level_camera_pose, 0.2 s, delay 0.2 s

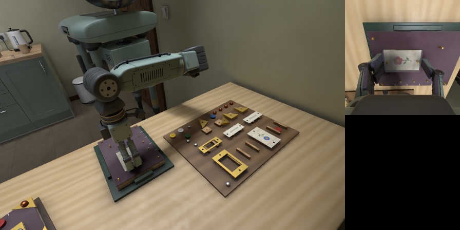R -184 409 377, 0 100 0, -54 -1 84, 89. Base. Camera 1324, -6 58 81, 100 10 0
R454602344500600500446499584089 B500500500

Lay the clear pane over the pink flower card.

R454604344500600500446499584087
